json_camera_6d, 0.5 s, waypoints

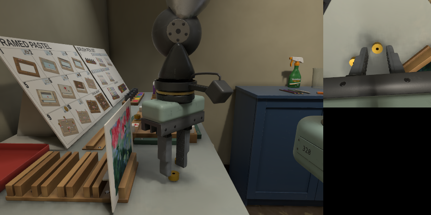R 22 102 378, -1 97 24, -71 16 -68, 32. Base. Camera 219, 0 -97 -23
{"arm": {"position": [0.022, 0.102, 0.378], "rotation": [0.703, 0.172, -0.690, -0.711, 0.163, -0.684], "gripper": 0.032}, "base": [0.000, 0.000, 0.000]}

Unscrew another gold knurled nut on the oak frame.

{"arm": {"position": [0.008, 0.036, 0.428], "rotation": [-0.253, 0.226, -0.941, -0.968, -0.059, 0.246], "gripper": 0.032}, "base": [0.000, 0.000, 0.000]}
